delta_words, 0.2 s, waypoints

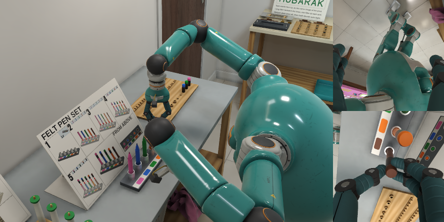R -36 736 1029, -1 100 0, -100 -1 7, 5, tips 0 -10 144, 12 12 145, -12 11 145. L 75 677 629, 39 91 14, -36 1 93, 126, tips 0 75 145, 12 -74 147, -12 -74 147. Base. Camera 888, 0 56 83, 100 0 0

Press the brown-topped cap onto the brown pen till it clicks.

R down 7 away 1 tipright 1 close 5t500520489i500482492m500484493 L left 1 B500500500
